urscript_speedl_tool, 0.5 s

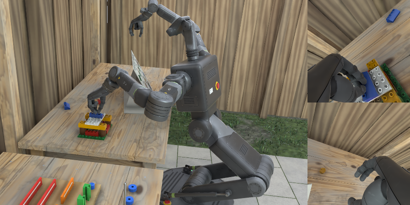R -95 371 2068, -1 100 0, -88 0 47, 44, tips 15 17 124, 24 76 125, 6 76 126, -10 40 66, -22 40 59. L -237 618 1353, -1 100 0, 99 1 -12, 0, tips 15 -38 124, 24 -51 125, 6 -49 125, -10 -40 66, -21 -39 59. Base. Camera 724, 2 38 92, 100 -6 0

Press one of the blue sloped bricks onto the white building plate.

speedl(in_tool([0.005, 0.006, 0.002, 0.00, 0.00, 0.00]), a=5) # right
rq_move(139) # right
set_thumb([0.000, 0.000, 0.000]) # right
set_index([0.000, 0.000, 0.000]) # right
set_middle([0.000, 0.000, 0.000]) # right
set_ring([0.000, 0.000, 0.000]) # right
set_little([0.000, 0.000, 0.000]) # right
speedl(in_tool([-0.002, -0.005, -0.072, 0.00, 0.00, 0.00]), a=5) # left
rq_move(255) # left
set_thumb([0.002, -0.016, -0.006]) # left
set_index([-0.002, 0.010, -0.003]) # left
set_middle([0.000, 0.008, -0.004]) # left
set_ring([0.000, 0.000, -0.006]) # left
set_little([-0.001, 0.000, -0.006]) # left
set_base([0.001, 0.000, -0.001])
